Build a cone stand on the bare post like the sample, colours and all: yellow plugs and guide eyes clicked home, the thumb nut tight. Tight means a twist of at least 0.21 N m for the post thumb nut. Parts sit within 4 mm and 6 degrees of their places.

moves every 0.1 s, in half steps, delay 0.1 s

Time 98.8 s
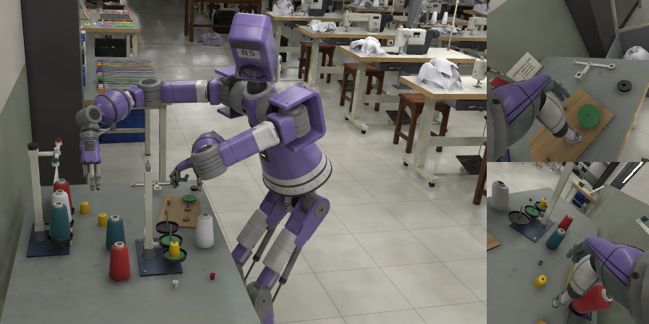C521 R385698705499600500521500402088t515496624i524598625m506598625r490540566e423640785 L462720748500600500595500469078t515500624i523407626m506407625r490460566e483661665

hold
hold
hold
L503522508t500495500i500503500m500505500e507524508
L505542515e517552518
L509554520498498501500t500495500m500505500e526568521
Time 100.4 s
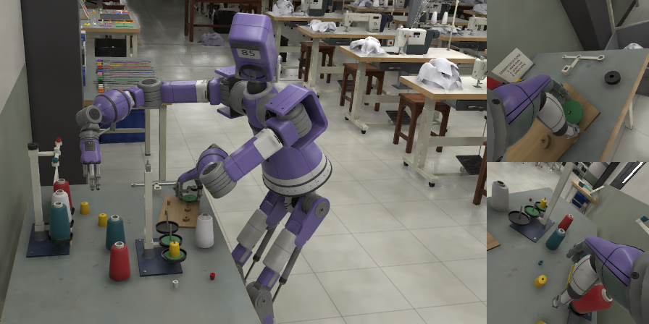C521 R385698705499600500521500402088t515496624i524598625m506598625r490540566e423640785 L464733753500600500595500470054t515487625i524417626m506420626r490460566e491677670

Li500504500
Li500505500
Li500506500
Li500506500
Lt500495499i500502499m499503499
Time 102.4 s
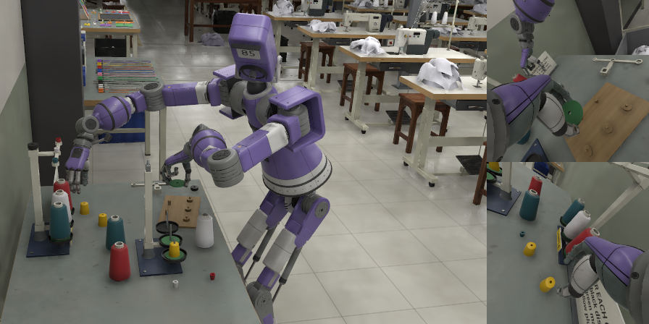C521 R366716724500600501474501404049t515515624i524579625m506580625r490540566e425648792 L453702719500600500595500470049t515487625i524424626m506422625r490458557e501652637

L487486384e582460431
L490500385e584472443
R499500503 L490510381e585480453
L491518382e582484461
L490522387
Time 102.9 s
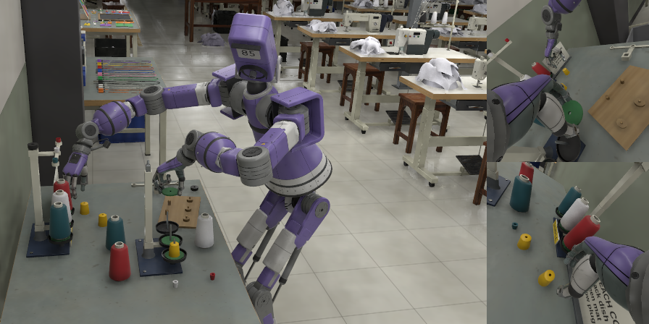C521 R365719725499600501469500405050t515514624i524579625m506580625r490540566e425649792 L450701690500600500595500470049t515487625i524424626m506422625r489457556e522645623

L493522405
L495520430
L498514463
R500500500 L499506485
hold
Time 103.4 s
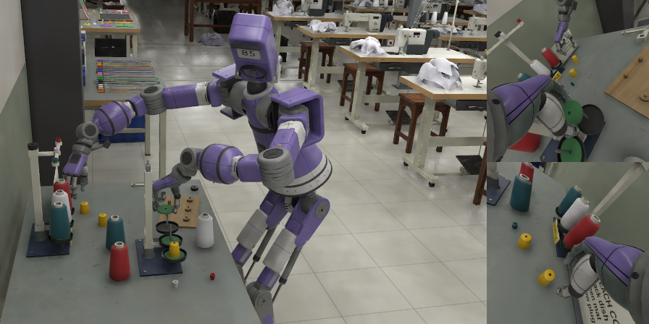C521 R365719725499600501469500405050t515514624i524579625m506580625r490540566e425649792 L448705671500600500595500470049t515487625i524424626m506422625r489457556e531644620

L500500500
hold
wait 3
L502502512498500501500
L504504524
L505506526
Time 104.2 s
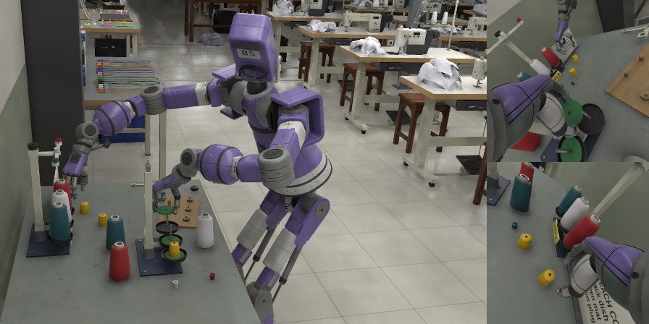C521 R365719725499600501469501405050t515514624i524579625m506580625r490540566e425649792 L449706674500600499595500470049t515487625i524424626m506422625r489457556e530645620

L503506520
L503508514
L503510509
L501512504
L501514502
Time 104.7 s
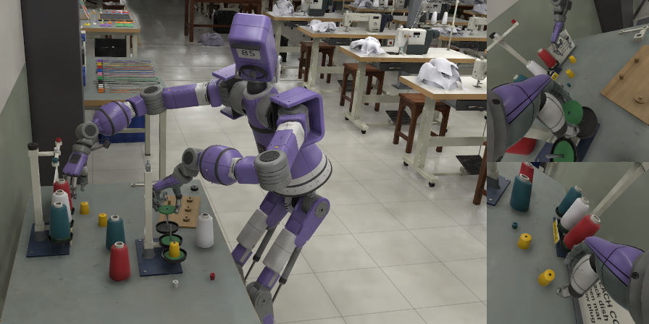C521 R365719725499600501469501405050t515514624i524579625m506580625r490540566e425649792 L449708677500600499595500470049t515487625i524424626m506422625r489457556e529647621

L500520500
L500528500t502486498
L500542500e498516505
L500550500
L500542500
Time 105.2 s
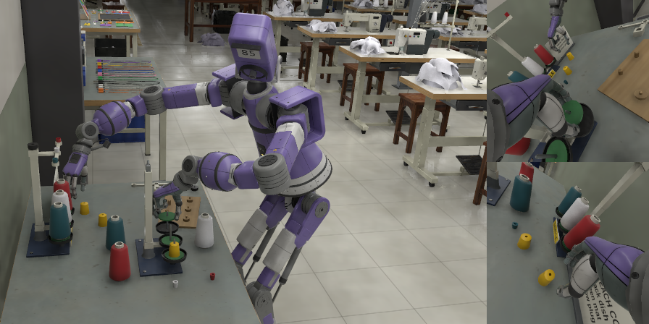C521 R365719725499600501469500405050t515514624i524579625m506580625r490540566e425649792 L449716677500600499595500470049t515487624i524424626m506422625r489457556e528650622

L500530500
L500514500
hold
hold
hold
R509520497t500505500i500495500m500495500 Lt500493499i499504499m500503499
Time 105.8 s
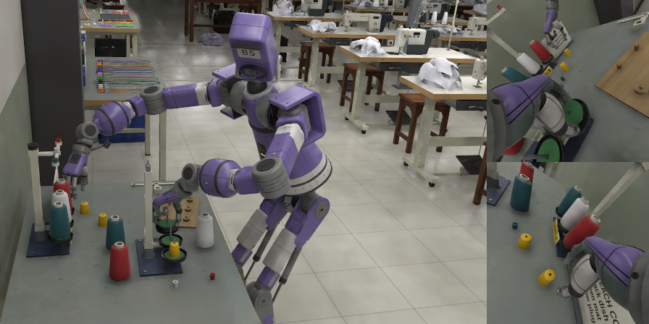C521 R365719725499600501469501405050t515514624i524579625m506580625r490540566e425649792 L450720677500600499595500470049t516487624i524424626m506422625r489457556e528653623

R519542493497498499500 Lt500499500i500501500m500501500
R523556492i500495500m500495500 Lt500501500i500499500m500499500
R519552493t500504500i500495500m500495500e504520494 Lt500501500i500498500m500498500
R517540494t500504500i500495500m500495500 Lt500502500i500497500m500497500
R511526496t500504500i500495500m500495500 Lt500502500i500497500m500497500
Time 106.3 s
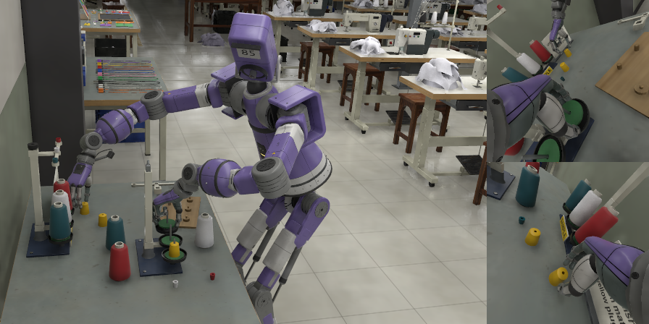C521 R369730724500600500470500405035t515521624i524571625m506572625r490540566e426654791 L449720677500600499595500470054t515490624i524422625m506420625r489457556e528653623

R506514498t500504500i500495500m500495500 Lt500507500i500489500m500492500r500501504
Rt500504500i500495500m500495500 Lt500506500m500492500r501502506
Rt500504500i500495500m500495500 Lt500504500r501502508
Rt500504500i500495500m500495500
Rt499500500i500499500m500495500 Lr500501504
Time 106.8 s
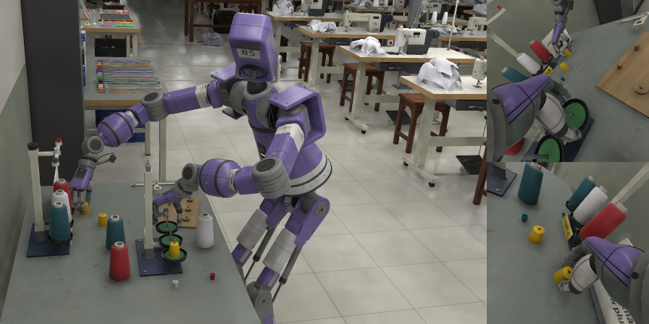C521 R370732723500600500470500405024t515525625i524564626m506564625r490540566e427655791 L450720677500600499595500470069t515496624i524411625m506412625r490460564e528653623

Rt500505499i499498499m500498499 Lr500500502
R500500500t501516496i499493498m500495498r500500498 Lt500499500
Rt502526491i498488496m499491495r500500497 Lr500500501
Rt502521494i499490497m499492496 L500496500
Rt502520494i498489497m500490496r500500497 L500484500
R500498500t502520494r500500497 L496466501
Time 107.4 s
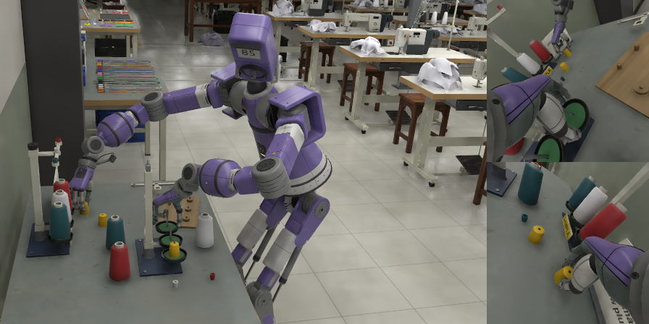C521 R370732723500600500470500405021t515528624i524563625m506564625r490540563e427655791 L450720677500600499595500470069t515495624i524411625m506412625r490460566e528652623

R503490497 L482438508
R508480493t502521493m499489496r500501497 L467416514e466456501
R524460477500504500500t502522493i498488496 L452404515e455446505
R540442463500506500500r500501497 L444402509e451446511
R553426452500508500500t502524492i498487496m500488495 L439402500e454450514
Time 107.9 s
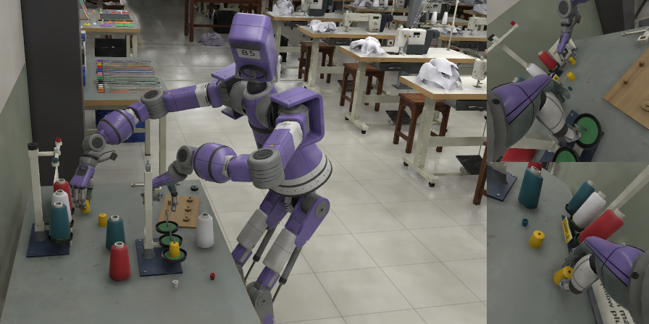C521 R373726720500600500469500405021t515528624i524563625m506564625r490541559e425649794 L442701679500600499595500470069t515495624i524411625m506411625r490460566e520642623

R564422446499508498500t503527490i498486495m500487494r500501498 L437402488e460448514
R571420442499508498500t503528490 L436402475e467448514
R573426443499508498500r500501499 L438406467
R580430443500510500500 L436408457
R587438445501510497500 L437414448
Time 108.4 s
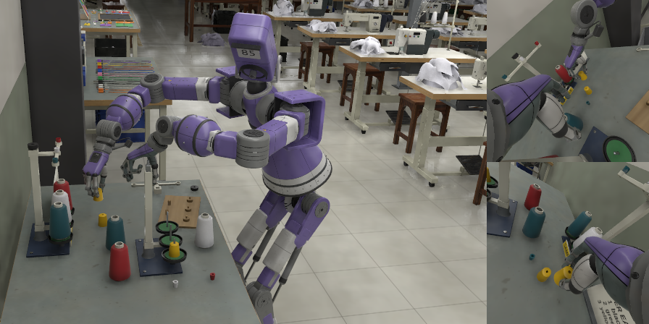C521 R392705705499600499461499408020t515528624i524563625m507563625r490543556e424634795 L424674673500600499595500470069t515495624i524411625m506411625r490460566e511630627

R590450450501510497500 L443434439
R597460449499510498500e495476472 L449454433
R605472449500510500500 L467484442
R607484448500510500500 L486508458
R608496450499510498500 L497514478
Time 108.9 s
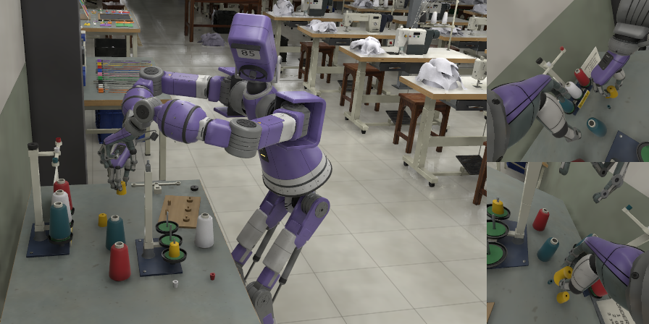C521 R415696694499600500454500411020t515528624i524563625m507563625r490543556e423630787 L414665660500600500595499470069t515495624i524411625m506411625r490460566e507628630

R608506452499508498500e495510432
R606514453499508498500e498512422
R599516455500508500500
R579518464
R550514479500504500500 L500500500502500499500
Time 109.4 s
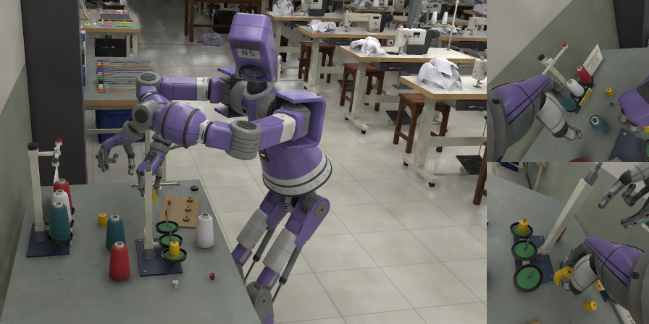C521 R441698681500600499448499415020t515528624i524563625m507563625r490543556e423634769 L414666658500600499595500470069t515495624i524411625m506411625r490460566e507628630

R523506492
R508502497
R500500500
hold
hold
hold
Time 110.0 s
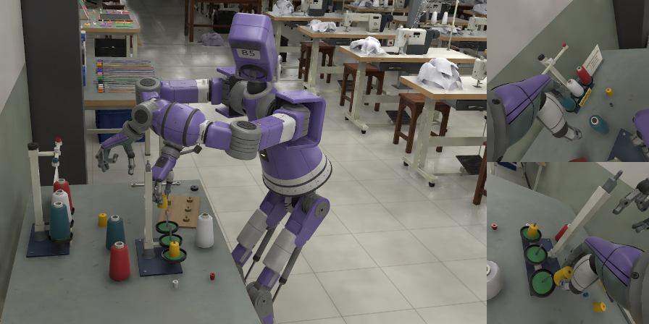C521 R445700680500600499447499415020t515528624i524563625m507563625r490543556e423635766 L414666658500600500595500470069t515495624i524411625m506411625r490460566e507628630

hold
R508502493
R519504487499500503500
R523508486497500503500
R518508490497500503500
R510510492
R505510496
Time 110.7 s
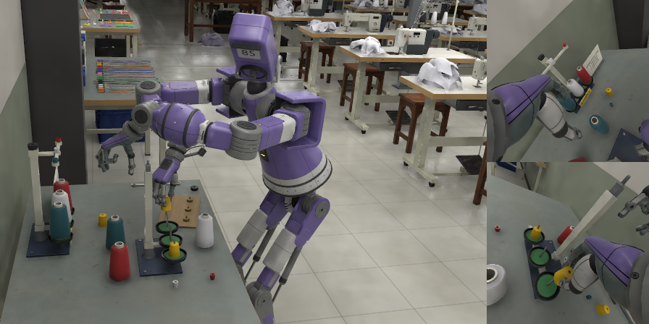C521 R449701677498600498447497416020t515528624i524563625m507563625r490543556e424637762 L414666658500600500595500470069t515495624i524411625m506411625r490460566e507628630

R504512499
R502516499e501502496
R500526500
R498534501
R500538500
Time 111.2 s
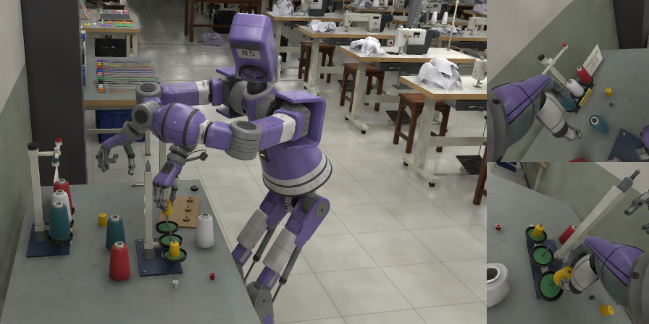C521 R450706677498600498447497416020t515528624i524563625m507563625r490543556e424640761 L414666658500600500595500470069t515495624i524411625m506411625r490460566e507628630

R500538500
R500536500
R500530500
R500532500
R500532500
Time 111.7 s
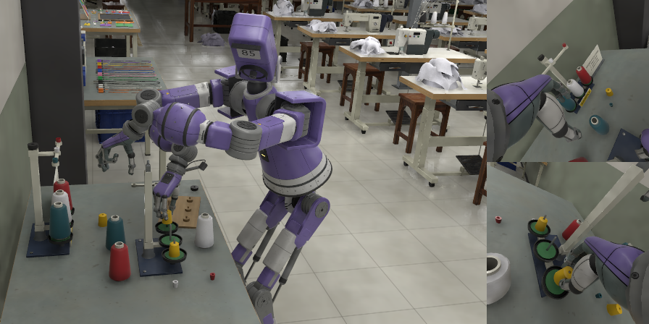C521 R450714677498600497447497415020t515527624i524562625m507563625r490543556e425645761 L414666658500600500595500470069t515495624i524411625m506411625r490460566e507628630

R500536500e504516494
R500532500t505528490
hold
hold
R500510500
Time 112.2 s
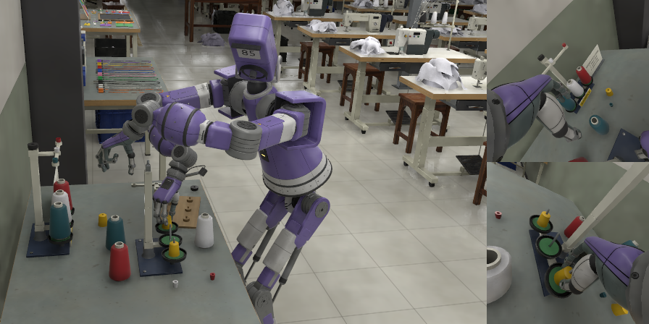C521 R450718677498600497447497415020t515527624i524562625m507563624r490543556e425647760 L414666658500600500595500470069t515495624i524411625m506411625r490460566e507628630

R500504500
R500500500
R498498501
hold
hold
hold
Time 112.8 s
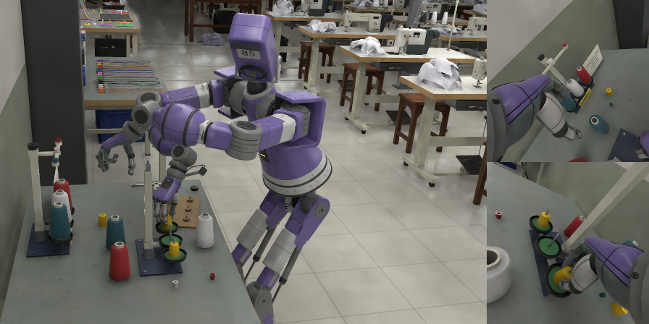C521 R450717677498600498447497415020t515527624i524562625m507563625r490543556e425647760 L414666658500600500595500470069t515495624i524411625m506411625r490460566e507628630

R500498500t502515496i499493498m499493497 Lt500494500i500505500m500505500
Rt499500500i500499500m500499500 Li500510500
R500496500t500499500i500501500m500501500 Li500505500m500505500
R500494500t500499500i500502500m500501500 Lt500495500i500505500m500505500
R498488501t500499500i500502500m500502500 Lt500497500i500501500m500502500
R495478504t500498500i500502500m500503500 Lt500488499i499506499m500506499r500500498
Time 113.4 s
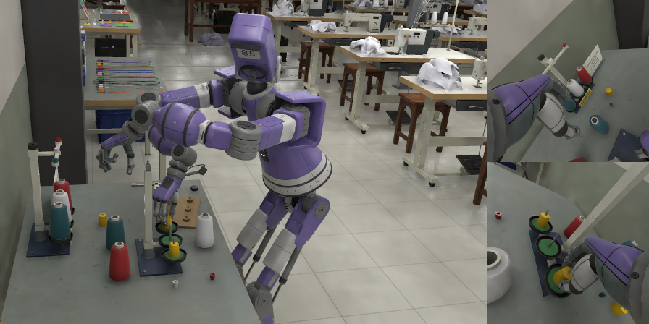C521 R450717677498600498447497416025t515525624i524564625m507565625r490543556e425646761 L414666658500600500595500470054t515488624i524419626m506418625r490460566e507628630

R481462511t500492500i500509500m500508500r500499504 Lt499500500i500501500m500501500r499500500
R463446521i499510500m500509500r500498506e488456538 Lt500491499i500506499m500506499r500500499
R441432531t500495500r500497507e486440556 Lt500504500i501498500m500499500r500500501
R430426537502500499500t500499500r500499505e489436565
R421428540r500500504e493442572
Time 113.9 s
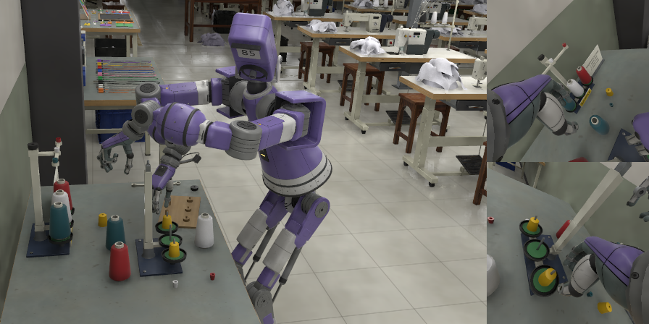C521 R439702682498600498446497416042t515518624i524575626m507575625r490540563e422635771 L414666658500600500595500470047t515484624i524422625m506421625r490460566e507628630

R417428541e500446572
R411438543r500500502
R409444542502500499500
R402460547
R401474551 L498502501
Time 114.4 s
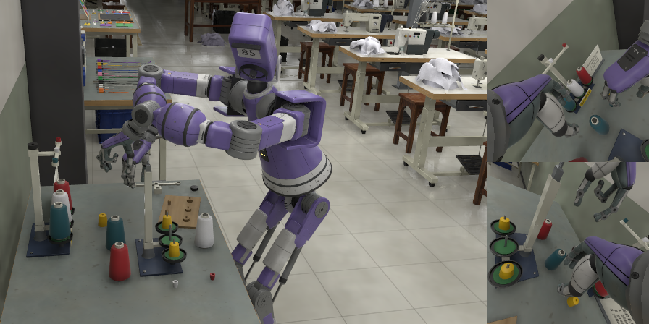C521 R419688692498600499447498415042t515518624i523575626m507575625r490540566e423625789 L414666658500600500595500470050t515486624i524420625m506420625r490460566e507628630

R401486556501500497500 L487502511
R400490560e511494543 L474506524500498500500
R401494564 L456516549500492500500
R404494565 L446526570498486501500
R409500568 L448540588498480501500e439500551
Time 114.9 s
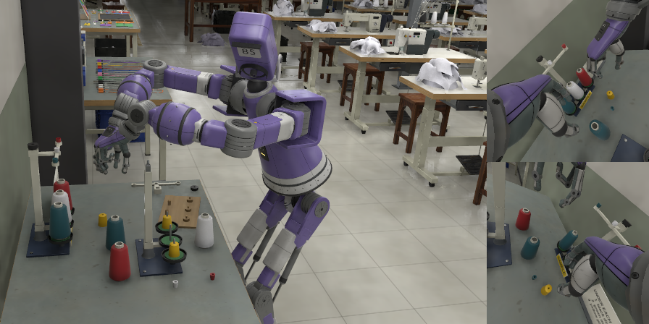C521 R391684709500600500447500415042t515518624i523575626m507575625r490540566e426625801 L406669667501600500597499475050t515486624i524420625m506420625r490460566e499628636

R416496563 L456546592499476503500e446500551
R435498550502500499500 L467558594501476502500
R456496532 L475564591501476502500
R480502515 L481582579500476500500
L482590565500476500500
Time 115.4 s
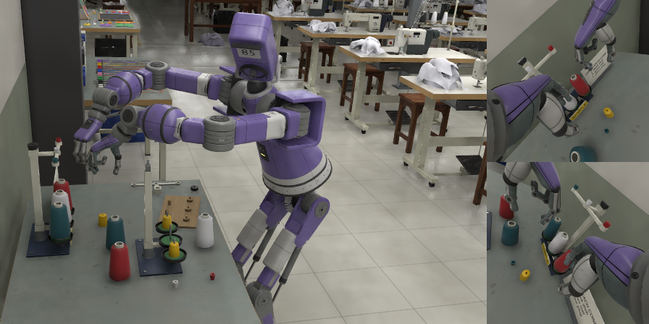C521 R377684720501600500447500415042t515518624i523575626m507575625r490540566e427627804 L398682688500600500600500494050t515486624i524420625m506420625r490460566e487632650

L483602544500476500500e470548548
L481608526501476502500e476552546
L482612510501476502500e482558545
L485604505500478500500
L489582506498482501500
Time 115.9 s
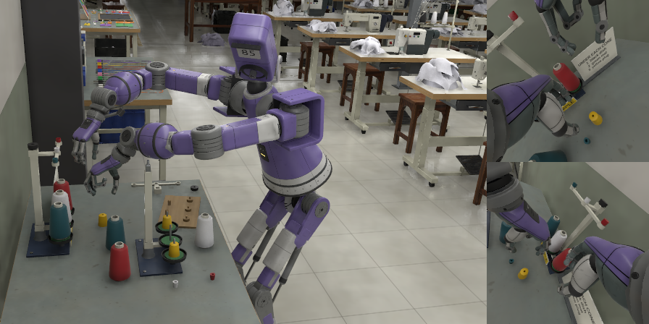C521 R376684720500600500447500415042t515518624i523575626m507575625r490540566e427628804 L393709696500600500599500515050t515486624i524420625m506420625r490460566e480646662

L492550507499488503500e499546528
L498526505e503532514
L500510500e503514503
hold
hold
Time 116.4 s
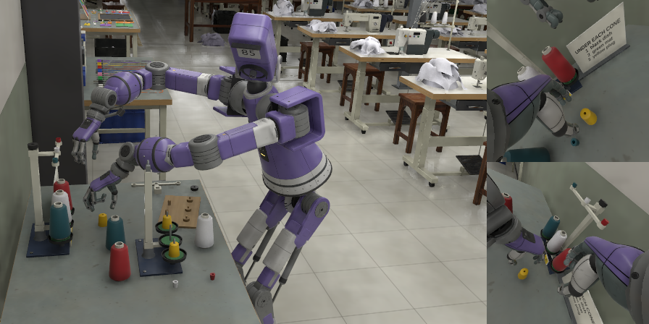C521 R376684720500600500447500415042t515518624i523575626m507575625r490540566e427627804 L392719697500600500598500522050t515486624i524420625m506420625r490460566e480652666

hold
L498520507t500497500i500503500m500502500e500520513
L497542516t500495500i500505500m500504500e501540527
L497556522e502550537
L497552522500500500500t500496500i500504500m500504500e503546539
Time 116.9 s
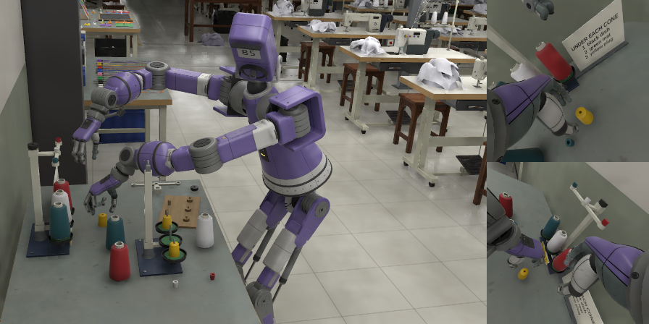C521 R376684720500600500447500415042t515518624i523575626m507575625r490540566e427628804 L392725700500600500598500522043t515482624i524425625m506424625r490460566e481658670

L498542518t500497500i500504500m500504500e503532533
L498526511t500497500i500504500m500504500e501518521
Re499494498 L498512505t500497500i500504500m500504500
Lt500497500i500504500m500504500
Lt500497500i500504500m500504500
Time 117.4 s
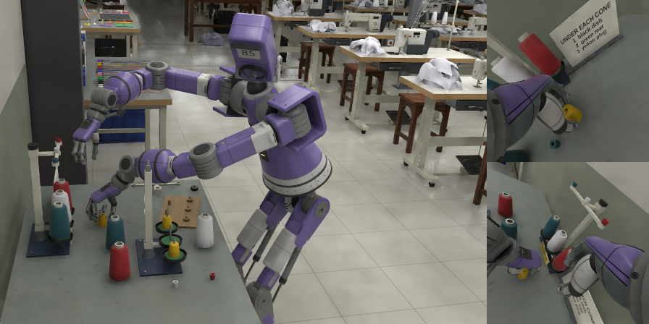C521 R376684720500600500447500415042t515518624i523575626m507575625r490540566e427627804 L391732702500600500598500522033t515478624i524430625m506430625r490460566e481663675

Lt500497500i500504500m500504500
Lt500497500i500504500m500504500
Lt500497500i500504500m500504500
Lt499497500i500504500m500504500
Lt500501500i499499500m500504500
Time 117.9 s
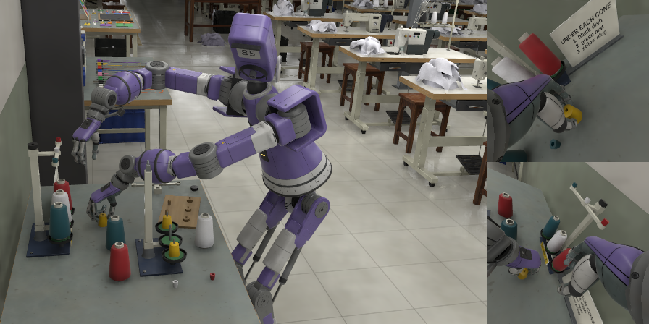C521 R376684720500600500447500415042t515518624i523575626m507575625r490540566e427627804 L391731702500600500598500522024t515475624i524436625m506436625r490460566e481663675

Lm500504500
Lt500495499i499503499m500501499
Lt501483496i499508498m500504498r500500498
Lt501482496i499509498m500505498r500500497
Lt501486497i499507499
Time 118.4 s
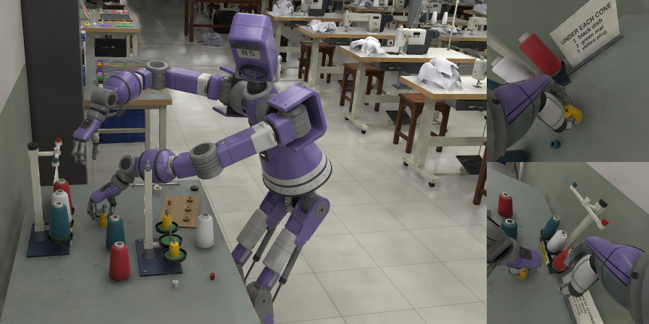C521 R376684720500600500447500415042t515518624i523575626m507575625r490540566e427627804 L391731702500600500598500522021t515472624i523436625m506437625r490460564e481663675

Lt501485496i499509498m500507497r500500497
Lt502482495i499511497m500508497r500500497
L502498499t502481494m500509496
L506488500t502479494i498512496m500510496r500500497
L513474500500496500500
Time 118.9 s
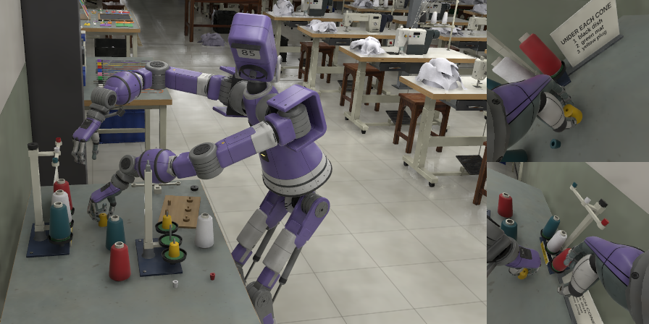C521 R376684720500600500447500415042t515518624i523575626m507575625r490540566e427627804 L392731702500600500598500522020t515472624i524437625m507437625r490460560e481663674

L534452499500490500500t502478493i498513496r500499497
L559438499500482500500m499511496
L576432495499478498500t503476492i498514496m499512495r500499498
L584434492499476498500t503473490i497515495m499513494r500499499e523476437
L586436487501476497500r500499499e524476441
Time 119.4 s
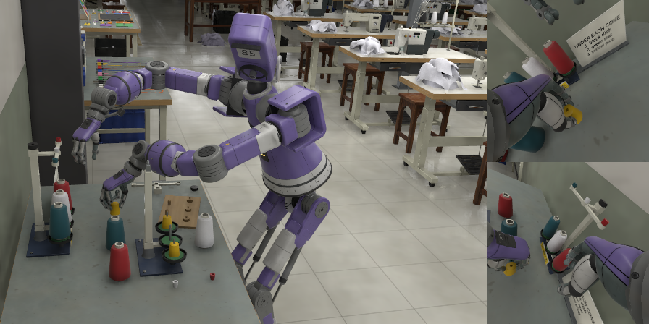C521 R376684720500600500447500415042t515518624i523575626m507575625r490540566e427627804 L406716701499600500593501536020t515472624i524437626m506438625r490459557e486659659

L589438482501476497500r500499499e527478444
L590442473501476497500r500499499e528482448
L589446465499476498500
L587452457499476498500
L586456449499476496500
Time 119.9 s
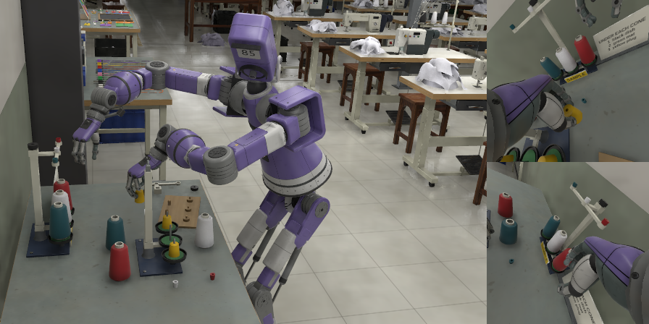C521 R376684720500600500447500415042t515518624i523575626m507575625r490540566e427627804 L429701694499600500584501555020t515472624i523437626m506438625r490457556e494655645

L583464440499476496500e547486448
L580470432499476498500e555484445
L573478424501476497500e561488445
L568488415501476497500e570492446
L561496407499476498500e578494450
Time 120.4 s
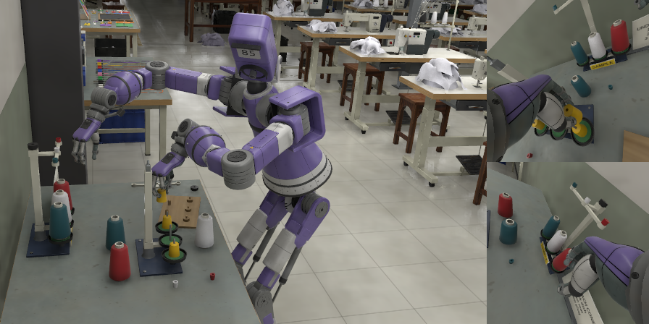C521 R376684720500600500447500415042t515518624i523575626m507575625r490540566e427627804 L450694674499600501569500573020t515472624i523437626m506438625r490457556e509652631

L553504403499476498500e582492455
L544516406499478498500e579496464
L537524411499478498500e574498470
L522522435499484498500
L513522457499488498500
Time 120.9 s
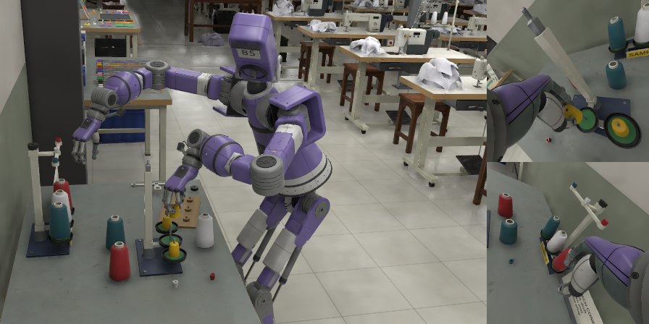C521 R377684720500600500447500415042t515518624i523575626m507575625r490540566e427627804 L459698654500600500556500583020t515472624i523437626m506438625r490457556e528651623

L504514482
hold
hold
Lt504473490i498516494
hold
hold
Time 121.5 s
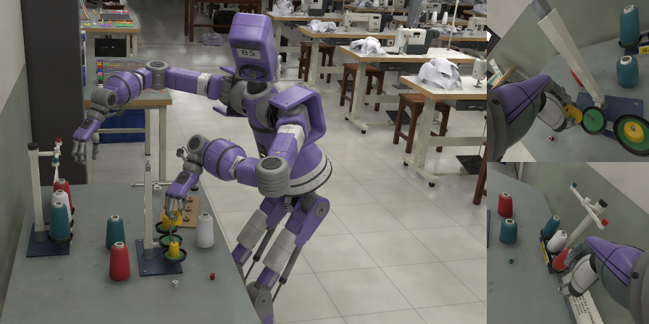C521 R376684720500600500447500415042t515518624i523575626m507575625r490540566e427627804 L459700652500600500554500584019t515472624i524437626m506438625r490457556e529652622

hold
L492502507499500503500
L483504512495500504500
L482506515495500504500
L485506512497500503500
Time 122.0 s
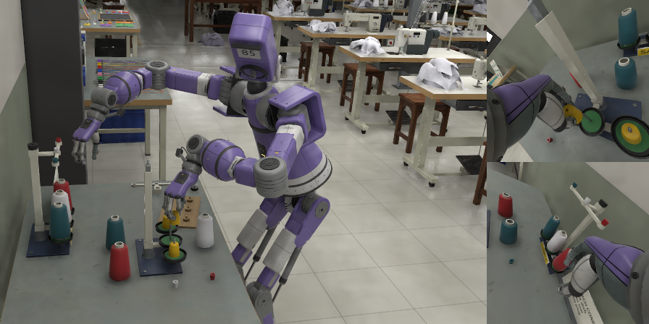C521 R376684720500600500447500415042t515518624i523575626m507575625r490540566e427627804 L457700653499600498554502584019t515472624i524437626m506438625r490457556e526653624

L490508508497500503500
L493510505
L497512503
L498516501
L500524500
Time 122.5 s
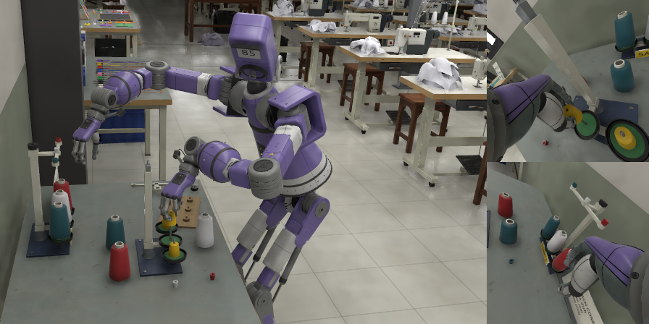C521 R376684720500600500447500415042t515518624i523575626m507575625r490540566e427627804 L455703655497600496554505584019t515472624i524437626m506438625r490457556e524655625

L500534500
L500538500
L500540500e501512504
L500534500
L500530500
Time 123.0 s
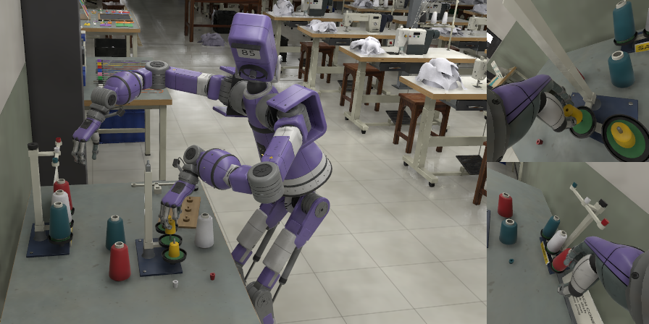C521 R376684720500600500447500415042t515518624i523575626m507575625r490540566e427627804 L455711654497600496554505584019t515472624i524437625m506438625r490457556e525658626

L500532500
L502532499t505473490i497516494
L502538499
L500534500
L501522502
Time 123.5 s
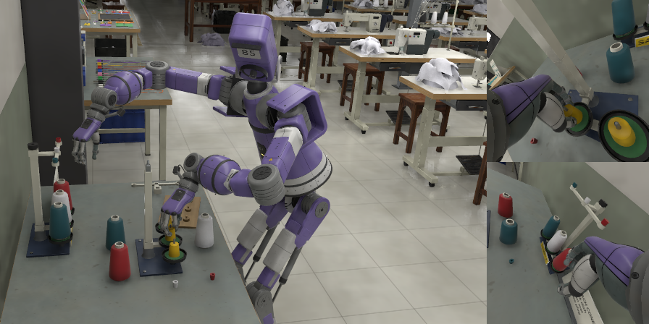C521 R377684720500600500447500415042t515518624i523575626m507575625r490540566e427627804 L455717654497600496554505584020t515472624i524437625m506438625r490457556e526661627

hold
L501510502
L501504502
L500502500
L500498500
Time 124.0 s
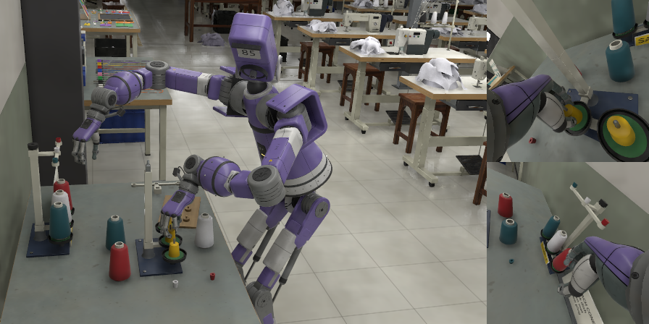C521 R376684720500600500447500415042t515518624i523575626m507575625r490540566e427627804 L455717654497600496554505584020t515472624i524437625m506438625r490457556e526661627

hold
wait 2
Lt502486497i499508498m500506498
L500498500t500501500i500501500m500501500
L500496500i500499500m500499500
L500494500t500501500i500499500m500498500
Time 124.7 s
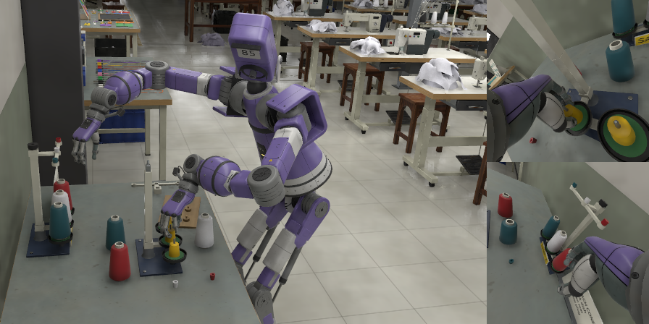C521 R376684720500600500447500415042t515518624i523575626m507575625r490540566e427627804 L455717654497600496554505584023t515474624i524436626m506437625r490457556e526661626

L500486500t500501499i500498499m500498499
L501476496500502500500t500502500i500497500m500497500
L500460481500510500500t500507500i500491500m500491500r500501504e515466482
L500442464501520497500t500512500i500487500m500486500r500502506
L501426449501530497500t500515500i500483500m500482500r500502508
